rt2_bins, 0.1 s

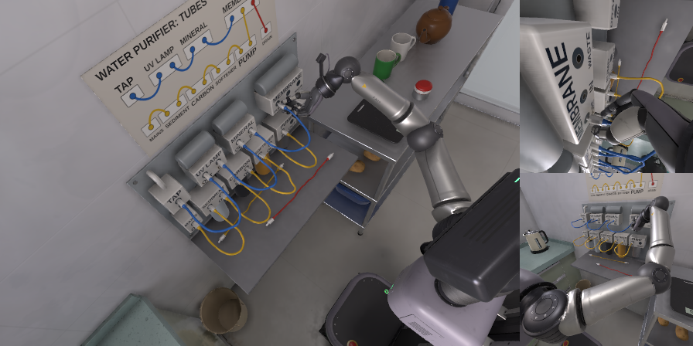R 634 -187 1137, 68 73 1, -8 9 -99, 10, tips 12 23 104, 13 55 105, 5 36 62, -8 34 55. Base. Camera 211 270 1786, 43 -31 -85, -75 -65 -15

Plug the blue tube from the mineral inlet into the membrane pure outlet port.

0 128 128 128 128 128 128 239 128 130 128 128 126 128 128 128 128 128 128 128 128 128 128
